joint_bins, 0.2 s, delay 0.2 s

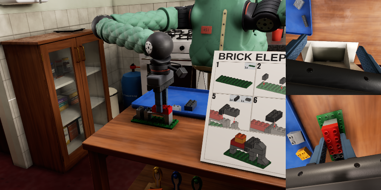R joints 91 17 -94 86 -89 86 -28, 816 92 64, 0 0 -100, 99 13 0, 30. L joints 145 76 -125 119 110 -100 41, 580 468 319, 0 0 -100, 0 100 0, 110. Torso joints 555. Camera 1479 538 400, -74 -58 -34, -60 80 -7

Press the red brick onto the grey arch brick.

129 129 129 129 130 130 128 105 128 128 128 129 128 128 128 255 128
